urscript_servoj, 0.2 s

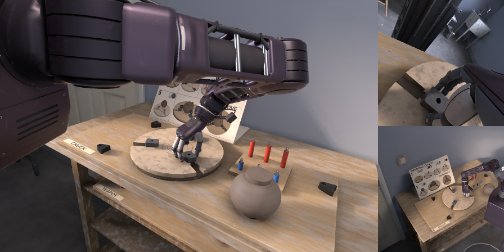R joints 82 55 -108 90 124 -73 -108, 396 -218 891, -1 0 -100, -65 76 1, 39, tips 12 13 104, 20 65 106, 5 64 105, -9 34 52, -18 33 48. Torso joints 710. Base. Camera -180 -327 1239, 90 18 -40, 21 -98 5
servoj([1.4239, 0.9595, -1.8934, 1.5715, 2.1604, -1.2719, -1.8867])
rq_move(132)
set_thumb([0.012, 0.013, 0.104])
set_index([0.020, 0.065, 0.106])
set_middle([0.005, 0.064, 0.105])
set_ring([-0.009, 0.034, 0.052])
set_little([-0.018, 0.033, 0.048])
set_torso([0.710])
set_base([0.000, 0.000, 0.0000])

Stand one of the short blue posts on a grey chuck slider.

servoj([1.4654, 0.9888, -1.8913, 1.6037, 2.1740, -1.2910, -1.8525])
rq_move(133)
set_thumb([0.012, 0.014, 0.104])
set_index([0.019, 0.066, 0.106])
set_middle([0.005, 0.065, 0.105])
set_ring([-0.009, 0.034, 0.054])
set_base([0.000, 0.000, -0.0001])
